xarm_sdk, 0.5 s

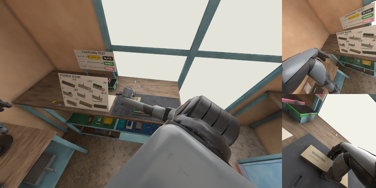R 577 -380 875, -1 0 -100, 60 -80 -1, 46, tips 17 13 124, 26 75 125, 6 76 125, -13 40 67. L 538 176 1288, 0 0 -100, -100 0 0, 96, tips 17 13 122, 29 -106 123, 6 -107 125, -18 -107 121. Base. Head -44 49. Camera 106 -54 1580, 47 -46 -75, -70 -72 0
right.set_servo_cartesian([576.9, -380.2, 875.0, -179.4, 0.4, 36.7])
right.set_gripper_position(412)
right.move_thumb(16.7, 12.8, 123.7)
right.move_index(26.1, 75.5, 124.7)
right.move_middle(5.6, 76.1, 124.5)
right.move_ring(-13.1, 40.2, 66.7)
left.set_servo_cartesian([538.0, 175.7, 1288.1, 180.0, 0.0, -90.0])
left.set_gripper_position(850)
left.move_thumb(16.9, 12.7, 122.0)
left.move_index(29.1, -106.0, 123.5)
left.move_middle(5.6, -106.9, 124.6)
left.move_ring(-18.0, -107.0, 121.0)
base.move(0.0, 0.0, 0.0)
head.move(-44.3, 48.9)

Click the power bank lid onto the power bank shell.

right.set_servo_cartesian([577.0, -380.3, 875.1, -179.4, 0.4, 36.7])
right.set_gripper_position(248)
right.move_thumb(19.5, 44.9, 116.2)
right.move_index(25.2, 60.0, 121.6)
right.move_middle(5.6, 61.2, 120.3)
right.move_ring(-13.2, 40.2, 61.4)
left.set_servo_cartesian([537.9, 175.7, 1288.1, 180.0, 0.0, -90.0])
